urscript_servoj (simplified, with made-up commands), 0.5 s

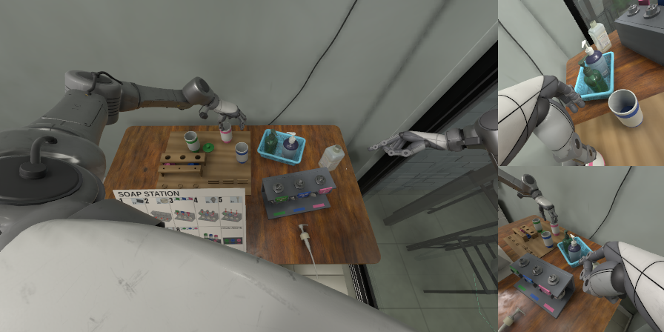R joints 35 44 -21 85 93 -84 -9, 619 -261 300, -47 33 -82, 68 73 -10, 0, tips 27 85 103, 30 114 134, 5 43 70, -11 40 63. L joints 51 56 -84 59 -39 33 100, 671 331 167, 0 -1 -100, -57 82 0, 69, tips 12 -8 134, 26 -93 135, 7 -93 136, -10 -44 71. Torso joints 913. Base. Head 22 58. Camera 121 26 847, 49 20 -85, 37 -93 0
right: servoj([0.6162, 0.7711, -0.3647, 1.4814, 1.6191, -1.4586, -0.1555])
right: rq_move(255)
right: set_thumb([0.027, 0.085, 0.103])
right: set_index([0.030, 0.114, 0.134])
right: set_middle([0.005, 0.043, 0.070])
right: set_ring([-0.011, 0.040, 0.063])
left: servoj([0.8815, 0.9833, -1.4691, 1.0333, -0.6839, 0.5829, 1.7484])
left: rq_move(86)
left: set_thumb([0.012, -0.008, 0.134])
left: set_index([0.026, -0.093, 0.135])
left: set_middle([0.007, -0.093, 0.136])
left: set_ring([-0.010, -0.044, 0.071])
set_torso([0.913])
set_base([0.000, 0.000, 0.0000])
set_head([0.3815, 1.0137])

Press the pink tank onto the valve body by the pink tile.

right: servoj([0.6155, 0.7717, -0.3643, 1.4828, 1.6198, -1.4589, -0.1550])
right: set_thumb([0.027, 0.086, 0.102])
right: set_index([0.031, 0.118, 0.132])
right: set_middle([0.006, 0.043, 0.070])
right: set_ring([-0.011, 0.040, 0.064])
left: servoj([0.8598, 0.9057, -1.4344, 0.7757, -0.5947, 0.6282, 1.7100])
left: rq_move(87)
left: set_index([0.026, -0.093, 0.136])
set_base([0.000, 0.000, 0.0001])
